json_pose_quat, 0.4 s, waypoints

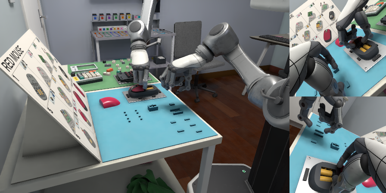R 502 -40 36, -6 8 -99, -1 100 9, 11, tips 17 32 122, 18 70 124, 7 47 80, -11 43 71. L 397 36 58, 17 -3 -99, -97 -18 -16, 21, tips 15 -25 123, 17 -76 123, 7 -47 80, -11 -44 71. Base. Camera 495 720 363, 1 -90 -44, -100 -1 0
{"right": {"position": [0.502, -0.040, 0.036], "rotation": [0.030, 0.008, -0.999, -0.043], "gripper": 0.011, "thumb": [0.017, 0.032, 0.122], "index": [0.018, 0.070, 0.124], "middle": [0.007, 0.047, 0.080], "ring": [-0.011, 0.043, 0.071]}, "left": {"position": [0.397, 0.036, 0.058], "rotation": [0.044, -0.764, 0.640, -0.072], "gripper": 0.021, "thumb": [0.015, -0.025, 0.123], "index": [0.017, -0.076, 0.123], "middle": [0.007, -0.047, 0.080], "ring": [-0.011, -0.044, 0.071]}, "base": [0.000, 0.000, 0.000]}

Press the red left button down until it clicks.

{"right": {"position": [0.508, -0.038, 0.036], "rotation": [0.031, 0.015, -0.999, -0.042], "thumb": [0.016, 0.030, 0.122], "index": [0.018, 0.069, 0.124]}, "left": {"rotation": [0.046, -0.764, 0.640, -0.071], "thumb": [0.015, -0.026, 0.122], "index": [0.017, -0.077, 0.124], "ring": [-0.011, -0.043, 0.070]}}
